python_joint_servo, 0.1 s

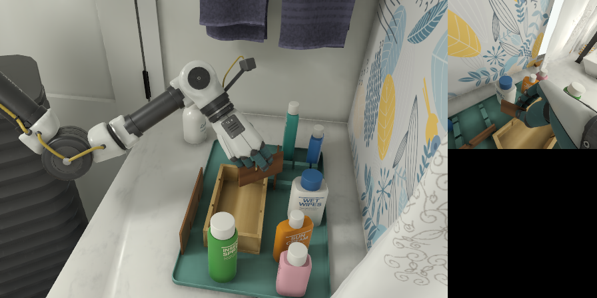R joints 25 21 90 -18 -89 93, 539 -469 146, 46 -2 -89, -3 -100 0, 0, tips 15 39 124, 24 55 125, 7 54 125, -10 43 56, -22 42 51. Torso joints 455. Base. Camera 188 -989 674, 35 70 -62, 90 -44 1
arm.servo_j([0.433, 0.358, 1.566, -0.308, -1.547, 1.623])
arm.gripper.move(0.000)
arm.move_thumb(0.015, 0.039, 0.124)
arm.move_index(0.024, 0.055, 0.125)
arm.move_middle(0.007, 0.054, 0.125)
arm.move_ring(-0.010, 0.043, 0.056)
arm.move_little(-0.022, 0.042, 0.051)
torso.move(0.455)
base.move(0.000, 0.000, 0.000)

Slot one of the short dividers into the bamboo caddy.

arm.servo_j([0.421, 0.347, 1.572, -0.394, -1.645, 1.761])
arm.move_thumb(0.016, 0.051, 0.120)
arm.move_index(0.023, 0.050, 0.123)
arm.move_middle(0.006, 0.048, 0.122)
arm.move_ring(-0.010, 0.043, 0.055)
